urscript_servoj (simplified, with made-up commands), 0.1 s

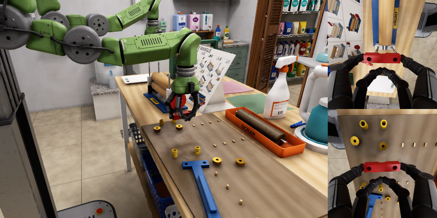R joints 5 -23 84 33 38 -115 34, 488 -235 98, 1 -1 -100, 100 -3 1, 74, tips 18 -46 146, 18 44 147, -18 5 147, -18 -5 147. L joints 10 6 69 38 120 148 112, 561 281 225, 0 0 -100, -100 -3 0, 74, tips 18 44 146, 18 -46 147, -18 -5 147, -18 5 147. Torso joints 842. Base. Camera 147 -877 443, 34 85 -40, 93 -38 -1
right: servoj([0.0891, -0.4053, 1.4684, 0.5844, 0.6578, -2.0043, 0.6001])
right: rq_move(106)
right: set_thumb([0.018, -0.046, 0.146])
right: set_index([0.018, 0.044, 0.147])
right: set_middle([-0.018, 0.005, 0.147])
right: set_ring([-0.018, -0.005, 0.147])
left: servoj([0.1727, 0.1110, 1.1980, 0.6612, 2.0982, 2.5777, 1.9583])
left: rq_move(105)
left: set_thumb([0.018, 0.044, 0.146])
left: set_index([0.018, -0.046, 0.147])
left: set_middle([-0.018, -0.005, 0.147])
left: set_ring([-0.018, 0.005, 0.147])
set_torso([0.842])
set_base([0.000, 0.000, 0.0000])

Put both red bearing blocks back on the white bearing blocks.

right: servoj([-0.0176, -0.3386, 1.5072, 0.5129, 0.6962, -2.0658, 0.7232])
right: rq_move(135)
right: set_thumb([0.018, -0.025, 0.144])
right: set_index([0.018, 0.013, 0.141])
right: set_middle([-0.018, -0.022, 0.131])
right: set_ring([-0.018, 0.023, 0.131])
left: servoj([0.1757, 0.0807, 1.1900, 0.6855, 2.1149, 2.5572, 1.9720])
left: rq_move(135)
left: set_thumb([0.018, 0.024, 0.143])
left: set_index([0.018, -0.016, 0.142])
left: set_middle([-0.018, 0.024, 0.131])
left: set_ring([-0.018, -0.023, 0.131])
set_torso([0.844])
